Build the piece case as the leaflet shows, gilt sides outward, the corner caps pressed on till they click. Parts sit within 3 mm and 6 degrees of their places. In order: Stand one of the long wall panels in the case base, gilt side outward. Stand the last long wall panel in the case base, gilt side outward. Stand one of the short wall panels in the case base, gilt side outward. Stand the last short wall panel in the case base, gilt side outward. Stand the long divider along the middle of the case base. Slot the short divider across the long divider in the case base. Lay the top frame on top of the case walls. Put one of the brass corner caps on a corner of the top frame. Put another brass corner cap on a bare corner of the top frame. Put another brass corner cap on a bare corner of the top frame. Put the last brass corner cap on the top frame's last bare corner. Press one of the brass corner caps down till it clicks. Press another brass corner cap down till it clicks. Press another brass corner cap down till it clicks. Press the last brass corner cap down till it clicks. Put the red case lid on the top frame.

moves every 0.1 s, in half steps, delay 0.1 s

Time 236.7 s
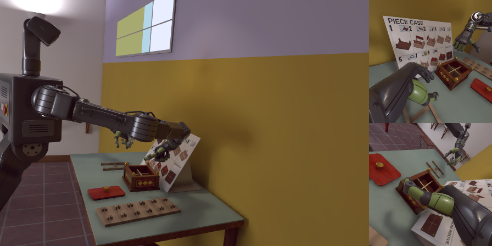C509 R481603572500600500431500572000t605545565i520537570m506536571r490540566l478539560e468542490 L424597634511570429401503487034t515478625i523429626m506429626r490460566l478461560e321562647

hold
Rt499498503i499498504l501500500
Rt494484520i500501526m500501512
Rt476466540i502525550m499517538
Rt449457548i503555548m500549551
Rt422462536i503562525m501560539
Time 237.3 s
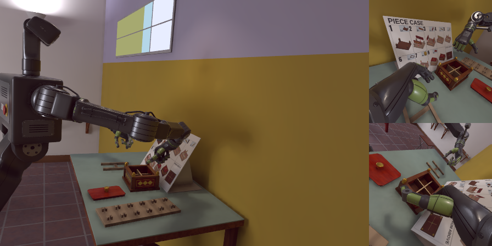C509 R481603572500600500431500572000t598527588i520539601m506538588r490540566l479539560e468542490 L424597634511570429401503487034t515478625i523429626m506429626r490460566l478461560e321562647

Rt437478517i502544502m502550515
Rt466490503i501520496m501527501
Rt491496499
Rt495498499m500504499
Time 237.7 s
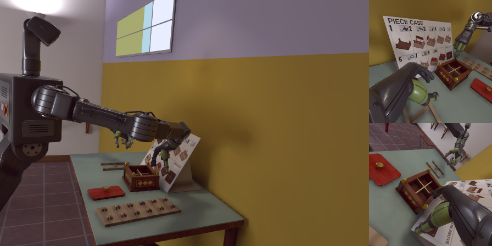C509 R481603572500600500431500572096t520489624i524603625m506602626r490540566l479539560e468542490 L424597634511570429401503487034t515478625i523429626m506429626r490460566l478461560e321562647

R496498498500496500500t496511501i500488501m500489499
R491496495500490500500i500488501
R481496493502480499500t499515501i500488500m500488500
R470494489502470499500t499512500i500490499m500488500
